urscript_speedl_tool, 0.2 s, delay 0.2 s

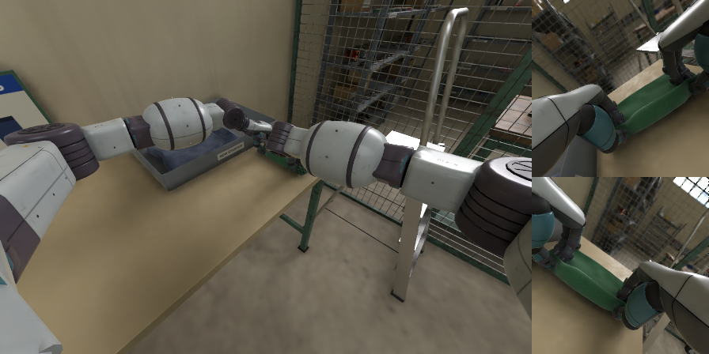R 124 495 624, 10 99 13, 62 -16 77, 3, tips 24 49 151, 31 73 154, 6 72 154. L -6 495 749, 11 99 10, -72 15 -68, 2, tips 24 -49 151, 31 -72 154, 6 -72 153. Base. Head 29 41. Camera 1321, 0 66 75, 100 0 0

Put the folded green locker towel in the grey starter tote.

speedl(in_tool([-0.005, 0.035, -0.072, -0.11, -0.03, -0.01]), a=5) # right
rq_move(255) # right
set_thumb([0.000, 0.000, 0.000]) # right
set_index([0.000, 0.000, 0.000]) # right
set_middle([0.000, 0.000, 0.000]) # right
speedl(in_tool([0.002, -0.028, -0.071, 0.11, -0.02, -0.04]), a=5) # left
rq_move(255) # left
set_thumb([0.000, 0.000, 0.000]) # left
set_index([0.000, 0.000, 0.000]) # left
set_middle([0.000, 0.000, 0.000]) # left
set_base([0.000, 0.000, 0.00])
set_head([0.00, 0.00])
